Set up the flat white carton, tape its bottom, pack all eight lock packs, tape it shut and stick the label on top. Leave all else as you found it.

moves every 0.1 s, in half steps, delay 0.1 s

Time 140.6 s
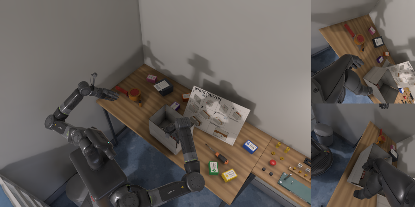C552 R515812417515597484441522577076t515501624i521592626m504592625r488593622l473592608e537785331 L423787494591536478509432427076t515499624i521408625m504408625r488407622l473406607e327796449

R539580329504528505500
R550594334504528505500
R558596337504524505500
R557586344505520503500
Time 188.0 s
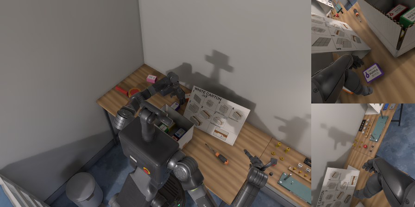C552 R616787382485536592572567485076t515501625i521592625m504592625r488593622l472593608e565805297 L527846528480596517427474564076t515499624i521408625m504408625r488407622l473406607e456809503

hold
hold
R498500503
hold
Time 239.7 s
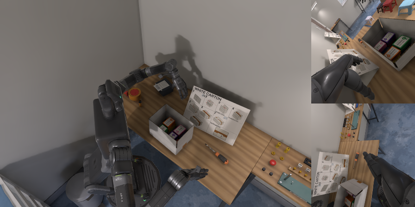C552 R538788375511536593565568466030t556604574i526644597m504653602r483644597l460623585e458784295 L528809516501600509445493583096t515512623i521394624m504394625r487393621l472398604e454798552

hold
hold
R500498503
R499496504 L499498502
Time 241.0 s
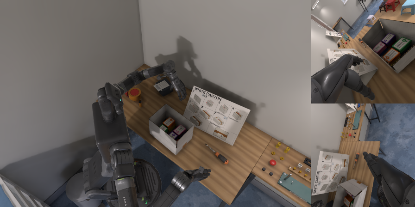C552 R543787370506536593567568469030t556604574i526644597m504653602r483644597l460623585e467784285 L524809509501600509440493580096t515512623i521394624m504394625r487393621l472398604e448798540

B496452531
B496461526
B498475517
B498488508
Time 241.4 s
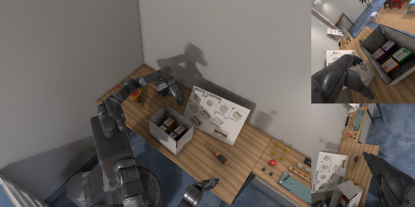C552 R549788360499536593569568475030t556604574i526644597m504653602r483644597l460623585e481783271 L520808498500600510434493575096t515512623i521394624m504394625r487393621l472398604e441798525

B495491505
B487483509
B478469516
B471459521
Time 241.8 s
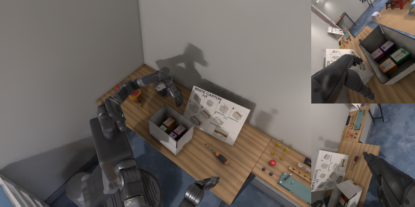C552 R548787359496537593570567476030t556604574i526644597m504653602r483644597l460623585e482783265 L515810496500600508432494573096t515512623i521394624m504394625r487393621l472398604e436798517

B467451524
B466450525
B468452525
L502504511 B472458522
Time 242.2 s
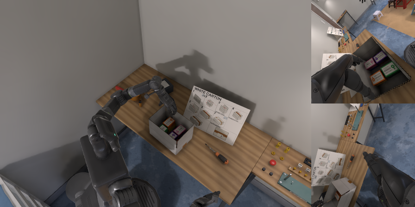C552 R545787341490536593571568481030t556604574i526644597m504653602r483644597l460623585e484784249 L504808476500600510428493569096t515512623i521394624m504394625r487393621l472398604e426798499

B478467517
B486480511
hold
hold
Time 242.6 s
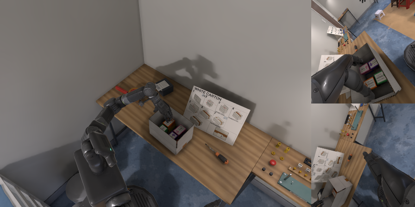C552 R544787332486536592572568484030t556604574i526644597m504653602r483644597l460623585e488783235 L497808465499600510425493565096t515512623i521394624m504394625r487393621l472398604e416798482

hold
hold
hold
hold
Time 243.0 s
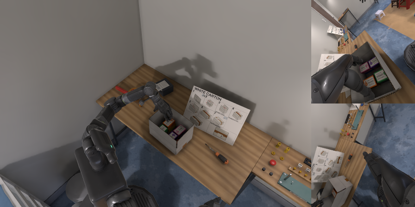C552 R544787334486536592572568484030t556604574i526644597m504653602r483644597l460623585e488783236 L497809467499600509425493565096t515512623i521394624m504394625r487393621l472398604e416798482

hold
hold
hold
hold
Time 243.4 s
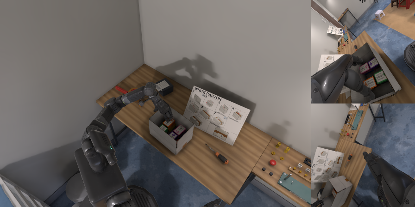C552 R544787334486536592572568484030t556604574i526644597m504653602r483644597l460623585e488783235 L497809466499600509425493565096t515512623i521394624m504394625r487393621l472398604e416798482

Re504514505
Re507528510
Re511540515
Re512544518
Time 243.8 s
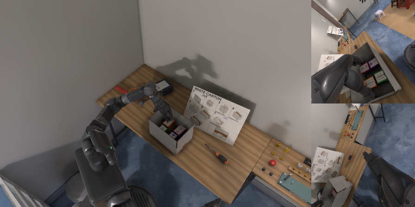C552 R544787334486536592572568484030t556604574i526644597m504653602r483644597l460623585e489788237 L497809467499600509425493565096t515512623i521394624m504394625r487393621l472398604e416798482

Re514548522
Re516554529
Re517556532
Re519558538
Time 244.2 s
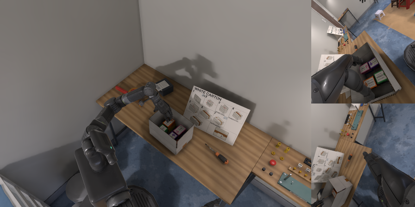C552 R544787334486536592572568484030t556604574i526644597m504653602r483644597l460623585e492798242 L497809467499600509425493565096t515512623i521394624m504394625r487393621l472398604e416798482

Re520556541
hold
hold
hold
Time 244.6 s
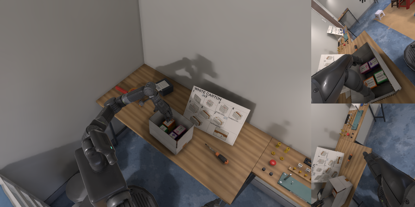C552 R545787334486536592572568484030t556604574i526644597m504653602r483644597l460623585e495805247 L497809467499600509425493565096t515512623i521394624m504394625r487393621l472398604e416798482

hold
R506500539500498503500e521466495 L500502507
R513506578501496506500 L502504518500502497500
R517508603501494508500 L501506526
R518510606502494511500 L503506527500504497500
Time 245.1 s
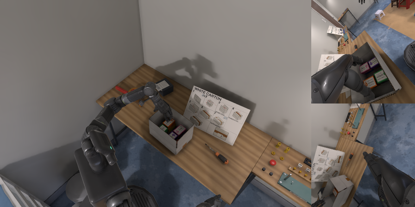C552 R545788340484536592571569485030t556604574i526644597m504653602r483644597l460623585e499799247 L497809468500600509425493566096t515512623i521394624m504394625r487393621l472398604e416798482

R518508606502494511500 L503506524
R515508614502492514500 L503506524500504497500
R513508630503488517500 L502506528
R505508641504482525500 L502508531500504497500
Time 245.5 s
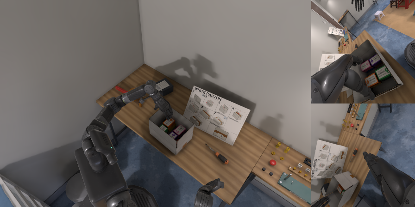C552 R549790364476533591565576490030t556604574i526644597m504653602r483644597l460623585e517801268 L498811473502600509427495568096t515512623i521394624m504394625r487393621l472398604e415798482

R488508647506474536500 L501508533498504496500
R468510642509466549500 L502508531498504496500
R446514631511458557500 L502508531500504497500
R439520626511460557500 L501506530501504496500
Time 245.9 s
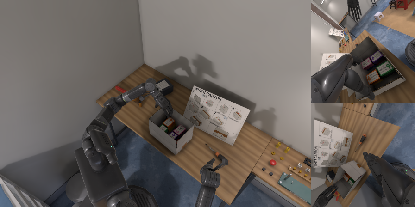C552 R545792392452519585543590505030t556604574i526644597m504653602r483644597l460623585e525805296 L499813480504600508428497569096t515512623i521394624m504394625r487393621l472398604e415798482

R452524628507468545500 L501506530501504496500
R471528637507478532500 L501506530501504496500
R486530643504484522500 L503506530500504497500
R494526621504490515500 L503506524500502497500
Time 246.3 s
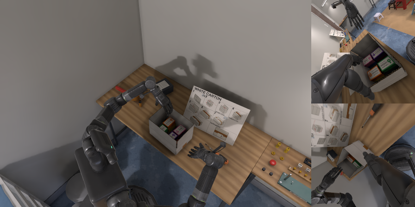C552 R537795414433499574516598515030t556604574i526644597m504653602r483644597l460623585e525807315 L500814485506600508430499571096t515512623i521394624m504394625r487393621l472398604e416798482

R498512568503496507500 L501502513
L499498502
hold
hold
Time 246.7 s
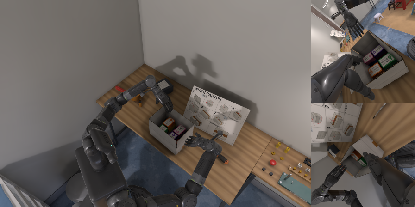C552 R535799430429493570507598517030t556604574i526644597m504653602r483644597l460623585e524804330 L500816489507599507430500572096t515512623i521394624m504394625r487393621l472398604e416798482

hold
hold
hold
R502498494 L499496494
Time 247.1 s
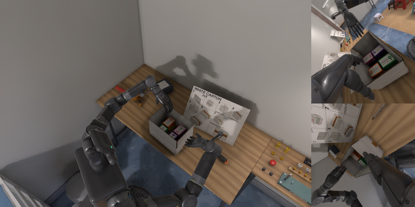C552 R536799430430493571508598517030t556604574i526644597m504653602r483644597l460623585e524804330 L500815489507599507430500572096t515512623i521394624m504394625r487393621l472398604e416798482

R500498493500500500500 L499496494
hold
hold
R500498497
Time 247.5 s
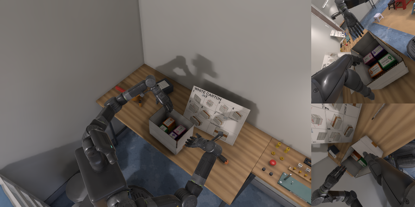C552 R536799429430493571508598517030t556604574i526644597m504653602r483644597l460623585e524804330 L500815489507599507430500572096t515512623i521394624m504394625r487393621l472398604e416798482

R500498497501496498500 L499496494t500496501i500506501m500502500r500503500l500503502
R497498498512476477500 L505492479502502501500t500491501i500509501m500508500r500509500l500505503
R494498498527452453500 L514486463500506503500t500487501m500512500r500513500
R500500486535434437500 L521482451500506503500t500495501i500505500m500511500r500505500l500504502
R510502465538428434500 L524482449502506504500i500505500m500505500r500505500l500502501
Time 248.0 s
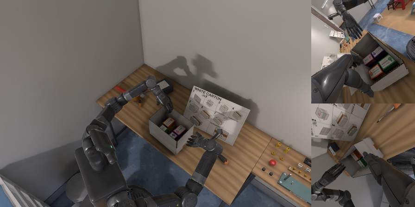C552 R535799429416501555522593530030t556604574i526644597m504653602r483644597l460623585e525799334 L502814485506600507432499573084t515503624i521403625m504404625r488404621l473404607e419797481

R520500441538426434500e519446504 L527484448502508504500m500502500
R526500423539424435500e524444483 L529484449501508506500t500501499
R536500408538426436500e527444465 L529486452501508506500t500498499
R541502399538424436500e524454460 L532486452502508504500
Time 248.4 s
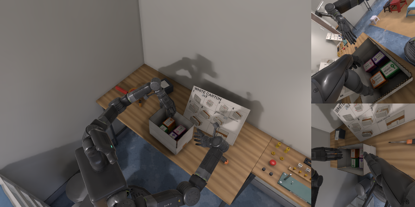C552 R539801416406532514533568566030t556604574i526644597m504653602r483644597l460623585e529789332 L507811475504600508436496576081t515503625i521408625m504407625r488407621l472405607e427797479

R541502391538424436500 L532488452502508504500t499497500
R540506389537422435500 L531488453502508504500t500497500i500502500m500502500
R540506389537422435500 L529486452502508504500t500498500i499500500m500501500
R535508392534422436500 L528484451502508504500
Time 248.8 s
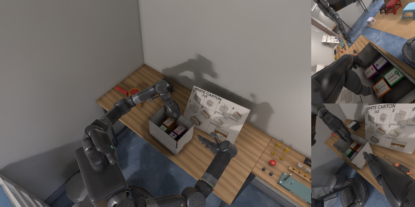C552 R548804395429569484515537592030t556604574i526644597m504653602r483644597l460623585e532785321 L514810467501600509440494580076t515499625i521409625m504408625r488407621l472405607e435795477

R529512401534422436500 L526484450502506504500i500499500m500499500
R525516410532424434500 L525482451500506503500
R518516427532424434500 L523480450500504503500
R510516441531428436500e491518417 L519480452500504503500
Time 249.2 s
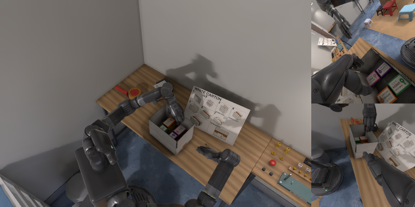C552 R556808376477595478477516596030t556604574i526644597m504653602r483644597l460623585e533788305 L519807458499600510444491582076t515498624i521408625m504408625r488407621l472405607e443793473

R503512465521450456500 L512486467
R499506484510478480500 L503494485500502500500
hold
hold
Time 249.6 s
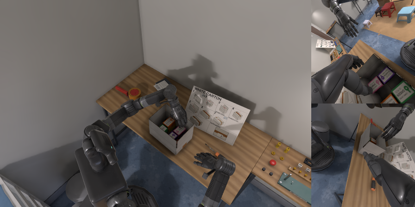C552 R558810370507599488454514588030t556604574i526644597m504653602r483644597l460623585e531790298 L521805452498599510445490583076t515498624i521408625m504408625r488407621l472405607e445792471

hold
hold
R497496498
R495496497 L497496498
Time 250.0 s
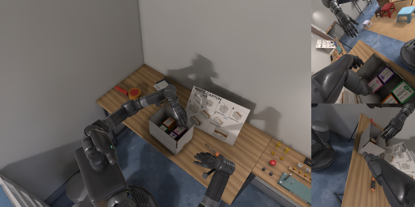C552 R558810370506599488454514588030t556604574i526644597m504653602r483644597l460623585e531790298 L521805452498599510445491583076t515498624i521408625m504408625r488407621l472405607e445792471

hold
R496498499
hold
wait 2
B501500504
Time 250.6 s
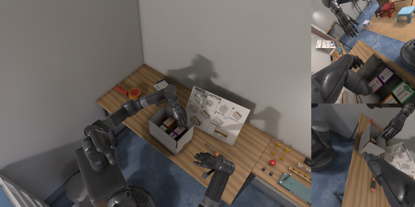C552 R558810370506599488454514588030t556604574i526644597m504653602r483644597l460623585e531790297 L521805452498599510445491583076t515498624i521408625m504408625r488407621l472405607e445792472

B504502516
B507505534
B511508551
B513509561
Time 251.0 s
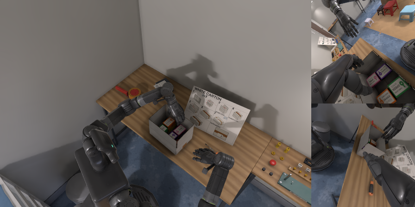C552 R558810384507599489447514584030t556604574i526644597m504653602r483644597l460623585e538790310 L514805462497599510438490578076t515498624i521408625m504408625r488407621l472405607e437792476

B514510565
L496498499 B513509561
B511507550
B508505535
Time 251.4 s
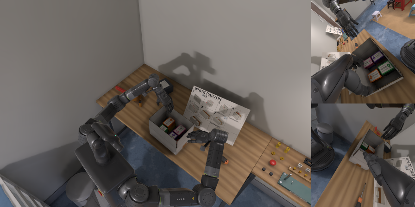C552 R553810413509599489433514573030t556604574i526644597m504653602r483644597l460623585e547790336 L497805483496599509426491566076t515499624i521408625m504408625r488407621l472405607e419792482

B503502516
hold
hold
hold
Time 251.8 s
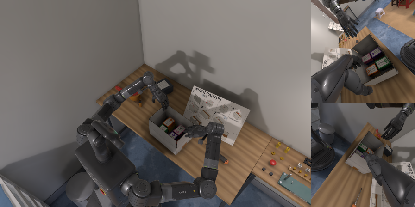C552 R552810417510599490431514571030t556604574i526644597m504653602r483644597l460623585e548790340 L493805486496599509424491564076t515499624i521408625m504408625r488407621l472405607e415792483

hold
hold
hold
hold
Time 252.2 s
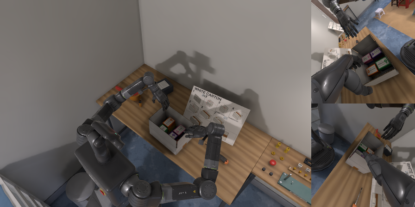C552 R552810417510599490431514571030t556604574i526644597m504653602r483644597l460623585e548790340 L494805486495599509424491564076t515499624i521408625m504408625r488407621l472405607e416792483

hold
hold
hold
L528510471500504503500
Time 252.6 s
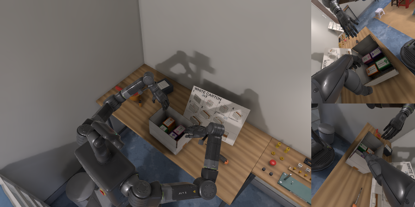C552 R552810417510599490431514571030t556604574i526644597m504653602r483644597l460623585e548790340 L494805485495599509424491564076t515499624i521408625m504408625r488407621l472405607e416792483

L560522444500510507500
L581528425500514510500
L574526430501512508500
L547516452502508504500
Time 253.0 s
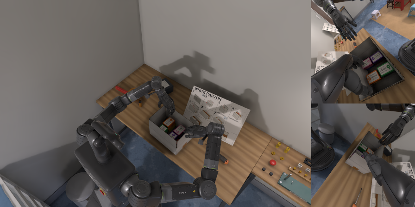C552 R552810417510599490431514571030t556604574i526644597m504653602r483644597l460623585e548790340 L507810474490599510430486570076t515499624i521408625m504408625r488407621l472405607e429792477

L518506478
hold
hold
hold
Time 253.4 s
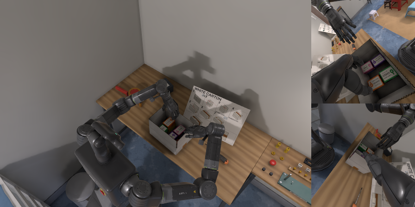C552 R552810417510599490431514571030t556604574i526644597m504653602r483644597l460623585e548790340 L509811471490599510431486571076t515499624i521408625m504408625r488407621l472405607e431792476

hold
hold
L497498500
L497498500
hold
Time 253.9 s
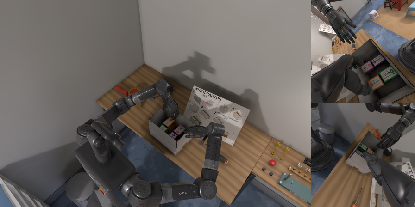C552 R552810417510599490431514571030t556604574i526644597m504653602r483644597l460623585e548790340 L509811472490599510431486571076t515499624i521408625m504408625r488407621l472405607e431792476

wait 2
Rt508494504i499495505m500498502r500500501
Rt522468520i498488513m500488511r501495506l501499501
Rt515438538i496473522m500474518r502485513l503497504
Rt482415544i496473519m500467518r504477517l507491510
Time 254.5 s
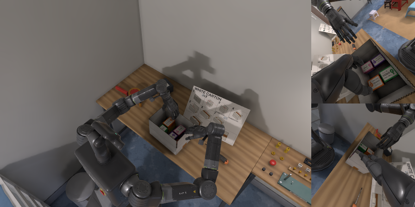C552 R552810417510599490431514571039t571586586i525635606m504645610r483641601l461622586e548790340 L509811472490599510431486571076t515499624i521408625m504408625r488407621l472405607e431792476

Rt441415530m500472511r504470517l510483515
Rt449444512i499487506m500482505l508487511
Rt467472499m500489502r501487506l504494505
Rt489489497l502497502
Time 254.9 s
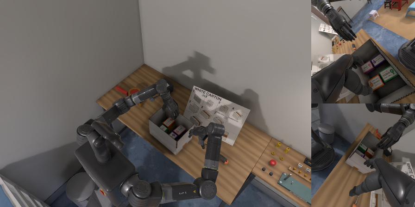C552 R552810417510599490431514571096t521492625i521608623m504610625r487609621l471607601e548790340 L509811472490599510431486571076t515499624i521408625m504408625r488407621l472405607e431792476

Rt494495498m500497500
Rt497498499r500499500l501498501 L497506500
L495544504
Rl500499501 L494588508
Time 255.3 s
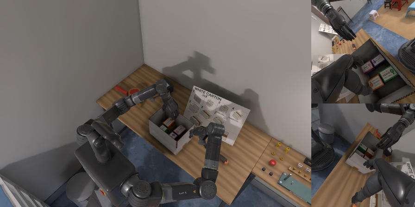C552 R552810417510599490431514571096t515488623i521606624m504606625r487607622l472604602e548790340 L509813472491599510431486571076t515499624i521408625m504408625r488407621l472405607e430793476

Rl500501500 L493612513
L494608515
L494596518
L496584519
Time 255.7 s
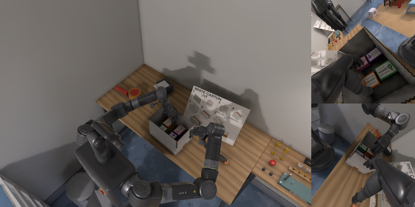C552 R552810417510599490431514571096t515488623i521606624m504606625r487607622l472605602e548790340 L509834475490599510431486571076t515499624i521408625m504408625r488407621l472405607e427803474

L497574518
L498568513t500497500i500503500m500503500r500503500l500502501
L497560508t500496500i500502500m500501500l500503501
L498550503500500500500t500490501i500505501m500503500
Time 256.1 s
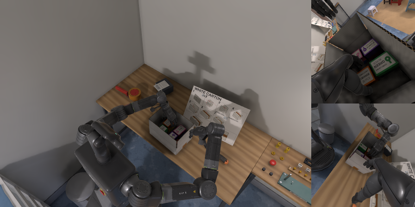C552 R552810417510599490431514571096t515488623i521606624m504606625r487607622l472605602e548790340 L508848478490599510431486571072t515496624i521410625m504409625r488409621l473407608e426807472

L497528500t500498500i500502500m500501500
Lt500502500i500501500m500501500
Li500499500l500501500
Lt500499500i500502500m500503500r500503500l500506501
